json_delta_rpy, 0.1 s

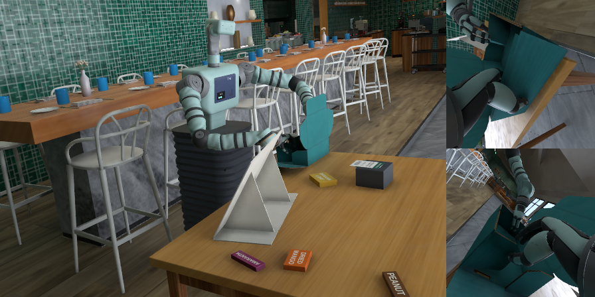R 501 -72 71, 10 52 -85, 17 83 53, 30, tips 12 18 105, 18 60 105, 3 60 105. L 548 140 30, 42 11 -90, -6 99 9, 3, tips 10 -33 102, 15 -49 102, 2 -50 103. Base. Camera 1487 -1825 642, -60 76 -26, 80 60 -10

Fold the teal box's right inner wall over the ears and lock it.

{"right": {"grip": 0.36}, "left": {"grip": 0.01}}
